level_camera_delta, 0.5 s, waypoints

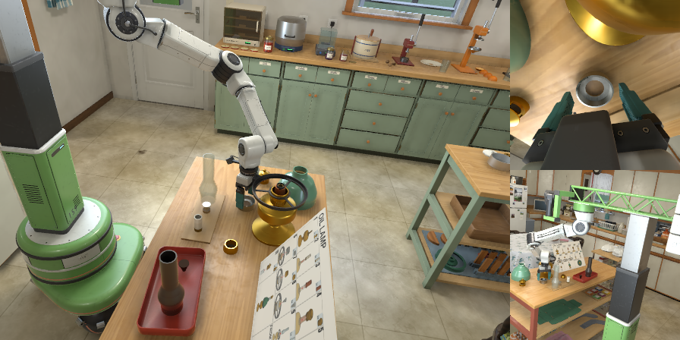R 38 801 984, 0 100 -1, -45 0 -89, 86. Base. Camera 840, 5 56 83, 100 -9 0

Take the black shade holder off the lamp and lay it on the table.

R517299480500478500500 B500500500
